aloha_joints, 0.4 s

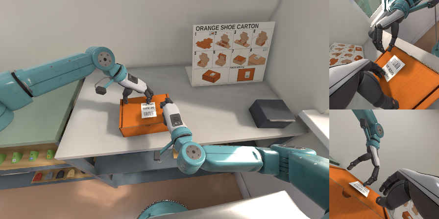R joints 36 32 -77 124 131 77 -93, 474 -66 905, 74 12 -66, 67 -2 74, 15, tips 15 32 124, 21 61 125, 4 62 125. L joints 89 20 -89 73 99 -60 -45, 549 35 897, 8 13 -99, 1 99 13, 75, tips 15 -2 125, 21 -91 125, 4 -92 126. Torso joints 283. Base. Head -10 52. Camera 151 -13 1330, 61 -11 -79, -17 -99 0
[1.549, 0.353, -1.555, 1.273, 1.730, -1.045, -0.780, 0.78, 0.015, -0.002, 0.125, 0.021, -0.091, 0.125, 0.004, -0.092, 0.126, 0.631, 0.560, -1.340, 2.161, 2.288, 1.347, -1.627, 0.15, 0.015, 0.032, 0.124, 0.021, 0.061, 0.125, 0.004, 0.062, 0.125, 0.283, 0.000, 0.000, 0.000, -0.173, 0.908]

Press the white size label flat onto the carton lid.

[1.547, 0.342, -1.564, 1.260, 1.725, -1.050, -0.780, 0.81, 0.016, -0.002, 0.124, 0.022, -0.096, 0.125, 0.004, -0.092, 0.125, 0.620, 0.575, -1.343, 2.126, 2.304, 1.309, -1.597, 0.16, 0.015, 0.032, 0.124, 0.021, 0.061, 0.125, 0.004, 0.061, 0.126, 0.282, 0.000, 0.000, 0.000, -0.171, 0.908]
